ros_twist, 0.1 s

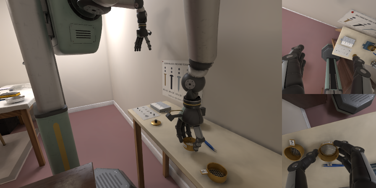R 273 -491 51, 0 0 -100, 40 92 0, 51, tips 0 -37 145, 23 21 146, 0 32 147, -23 25 147. L 568 108 426, 0 0 -100, 0 -100 0, 126, tips 0 76 145, 23 -74 147, 0 -74 147, -23 -74 147. Base. Camera -140 -724 385, 59 75 -29, 77 -63 -6

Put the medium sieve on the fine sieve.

right_twist: {linear: {x: 0.165, y: 0.113, z: 0.209}, angular: {x: -0.03, y: -0.03, z: 0.12}}
right_gripper: {position: 0.037}
right_thumb: {thumb_x: 0.000, thumb_y: 0.000, thumb_z: 0.000}
right_index: {index_x: 0.000, index_y: 0.000, index_z: 0.000}
right_middle: {middle_x: 0.000, middle_y: 0.000, middle_z: 0.000}
right_ring: {ring_x: 0.000, ring_y: 0.000, ring_z: 0.000}
left_twist: {linear: {x: -0.006, y: 0.000, z: 0.003}, angular: {x: 0.00, y: 0.00, z: 0.00}}
left_gripper: {position: 0.126}
left_thumb: {thumb_x: 0.000, thumb_y: 0.000, thumb_z: 0.000}
left_index: {index_x: 0.000, index_y: 0.000, index_z: 0.000}
left_middle: {middle_x: 0.000, middle_y: 0.000, middle_z: 0.000}
left_ring: {ring_x: 0.000, ring_y: 0.000, ring_z: 0.000}
cmd_vel: {linear: {x: 0.000, y: 0.000}, angular: {z: 0.00}}
